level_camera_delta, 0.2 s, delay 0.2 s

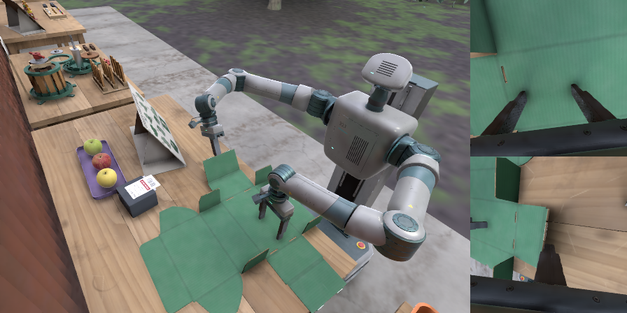R -33 798 884, 25 89 -37, -50 45 74, 0. L 175 853 590, 0 100 0, -56 0 83, 95. Base. Camera 868, 3 66 75, 100 -5 0

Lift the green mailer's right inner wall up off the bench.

R515544476506500504500 L501520499500501500501
